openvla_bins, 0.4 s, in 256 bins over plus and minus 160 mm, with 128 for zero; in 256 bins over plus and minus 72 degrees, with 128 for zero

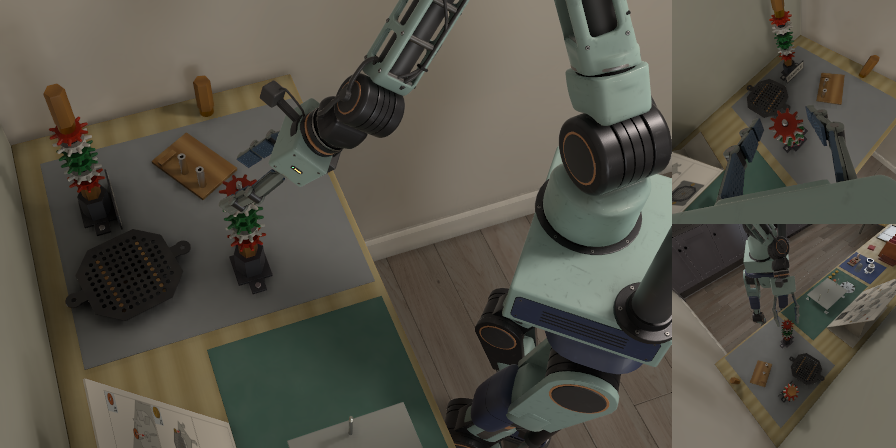R -138 -65 1335, -64 29 71, 24 -80 55, 76. Base. Camera 2111, 0 -56 -83

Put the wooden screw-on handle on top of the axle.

124 80 120 128 133 136 128 128 128 128
